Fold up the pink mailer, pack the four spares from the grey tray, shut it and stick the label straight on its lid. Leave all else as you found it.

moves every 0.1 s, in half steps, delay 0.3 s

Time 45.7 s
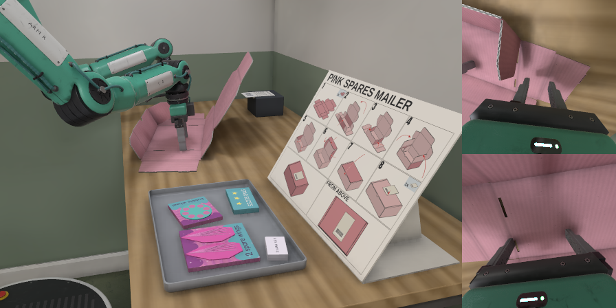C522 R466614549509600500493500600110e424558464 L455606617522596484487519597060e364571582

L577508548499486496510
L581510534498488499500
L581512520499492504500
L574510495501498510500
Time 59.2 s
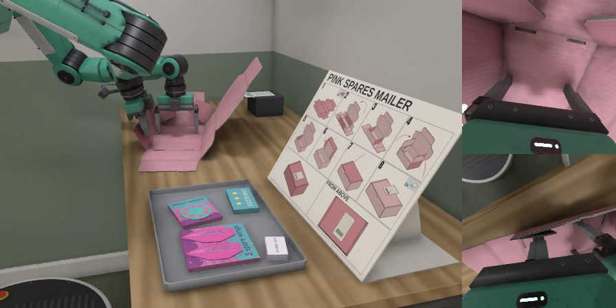C522 R442605544522595520499479598000e457528448 L457615574499600500600501502110e368563599

R530502414496506499500e509484426
R543508420499510504538e506486421
R552510424500514508500e502484422
R558510428500514508521e499482427
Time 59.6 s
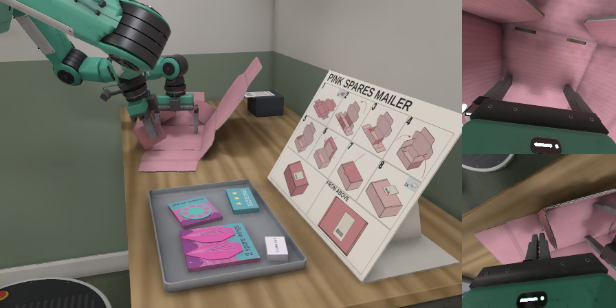C522 R450603527526595517501482598020e460523433 L457615574499600500600501502110e368563599

R564510435500514506500e498482436
R570510441501514504519e496486445
R578508447504514499500e496486451
R580510455504514499510e495488464
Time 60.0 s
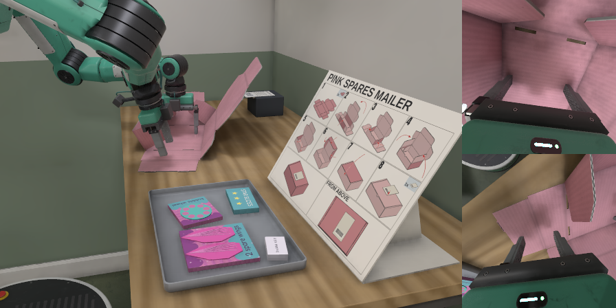C522 R462605510522596515512482597062e460519416 L457615574499600500600501502110e368563599

R583514469501512504500e499490484
R580518482501508510500e503494503
R571520506501502516500e509498529
R558518533499498519500e512504555
